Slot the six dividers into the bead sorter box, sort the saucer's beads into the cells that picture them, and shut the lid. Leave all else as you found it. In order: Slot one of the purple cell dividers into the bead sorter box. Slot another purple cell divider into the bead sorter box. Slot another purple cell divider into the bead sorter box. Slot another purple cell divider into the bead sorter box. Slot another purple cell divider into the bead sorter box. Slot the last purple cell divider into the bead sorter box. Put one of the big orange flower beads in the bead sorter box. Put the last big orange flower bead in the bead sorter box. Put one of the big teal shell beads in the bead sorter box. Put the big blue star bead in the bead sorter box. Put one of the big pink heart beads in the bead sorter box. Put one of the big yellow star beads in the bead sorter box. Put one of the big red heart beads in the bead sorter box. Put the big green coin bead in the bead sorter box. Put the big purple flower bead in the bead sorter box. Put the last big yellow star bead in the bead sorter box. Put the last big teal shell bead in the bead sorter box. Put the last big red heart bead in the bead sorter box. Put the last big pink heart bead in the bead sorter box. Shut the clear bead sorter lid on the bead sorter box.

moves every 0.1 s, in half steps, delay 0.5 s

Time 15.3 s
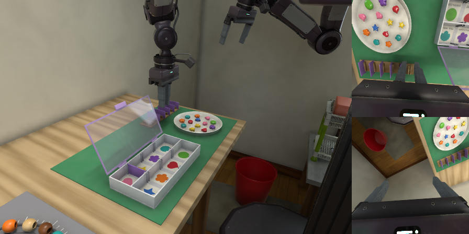C526 R556532490482596519422498438110e647527487 L492578434500600500452500412018e501468372

L504510497
hold
hold
L504524502
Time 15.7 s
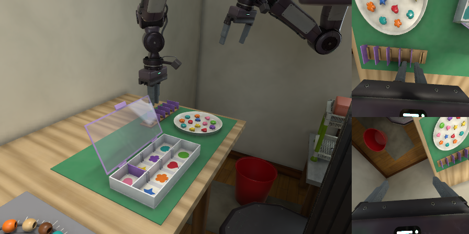C526 R556533490482597519422498438110e647527487 L483584447500600500452500412018e501472389

L502544501500502500500
L503540499
L502524501
L504512500
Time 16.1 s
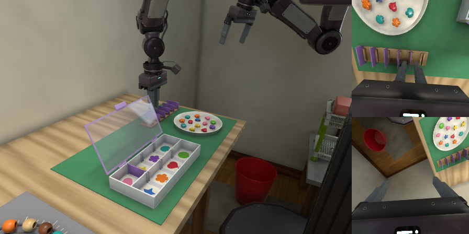C526 R556532489482596519422498438110e647527487 L483587446500600500452500412018e502474390

hold
hold
L503500499500500500482
hold
